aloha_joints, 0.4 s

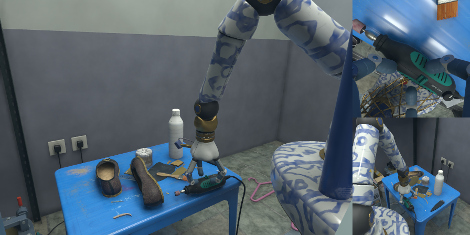R joints -81 44 -20 119 37 22 88, 236 351 44, 0 0 -100, 54 -84 0, 45, tips 0 -31 132, 27 15 133, -26 16 133. Torso joints 305. Camera -417 483 464, 96 -6 -29, -6 -100 0
[-1.409, 0.767, -0.343, 2.084, 0.653, 0.389, 1.541, 0.32, 0.000, -0.031, 0.132, 0.027, 0.015, 0.133, -0.026, 0.016, 0.133, 0.305]

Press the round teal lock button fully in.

[-1.379, 0.800, -0.318, 2.074, 0.666, 0.363, 1.520, 0.32, 0.000, -0.031, 0.132, 0.027, 0.015, 0.133, -0.027, 0.016, 0.132, 0.305]
